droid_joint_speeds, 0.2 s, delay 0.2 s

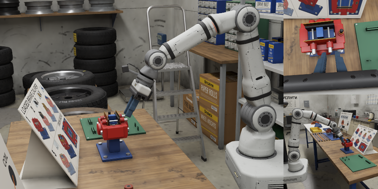R joints -11 6 111 1 33 -1, 589 108 134, 48 10 -87, 21 -98 0, 21. Torso joints 368. Base. Camera 562 1529 589, -2 -96 -26, -100 3 -3

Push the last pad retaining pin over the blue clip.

[0.00, -0.17, -0.23, 0.00, 0.40, 0.00, 0.33, 0.000, 0.000, 0.000, 0.00]
